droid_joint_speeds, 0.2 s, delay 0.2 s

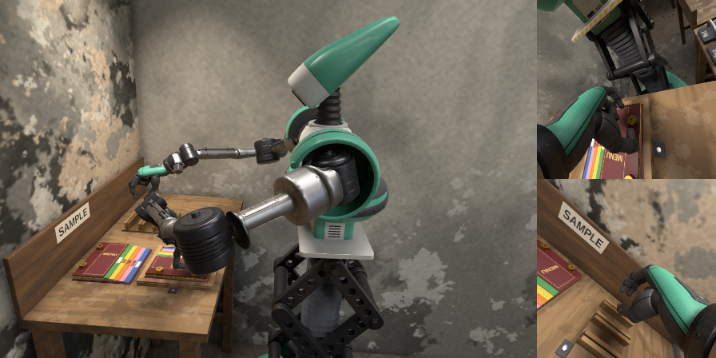R joints 48 49 -52 102 28 -50 42, 606 -182 999, 33 6 -94, 93 17 34, 21, tips 15 29 125, 24 65 125, 6 65 125, -10 40 66, -21 39 60. L joints 75 37 -91 94 111 -84 -101, 356 85 912, 1 0 -100, 90 45 1, 27, tips 18 -18 107, 16 -76 107, 7 -43 70, -10 -41 61, -22 -40 54. Torso joints 334. Base. Camera 144 908 1500, 2 -94 -35, -100 -4 6

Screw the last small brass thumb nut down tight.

[0.00, 0.01, 0.00, 0.00, 0.00, 0.00, 0.00, 0.77, 0.000, 0.000, 0.000, 0.000, 0.000, 0.000, 0.000, 0.000, 0.000, 0.000, 0.000, 0.000, 0.000, 0.000, 0.000, -0.01, 0.41, 0.23, -0.03, 0.31, -0.03, 0.11, 0.71, 0.000, 0.000, 0.000, 0.000, 0.000, 0.000, 0.000, 0.001, 0.008, 0.000, 0.007, 0.003, -0.002, 0.004, 0.005, 0.000, 0.000, 0.000, 0.00]
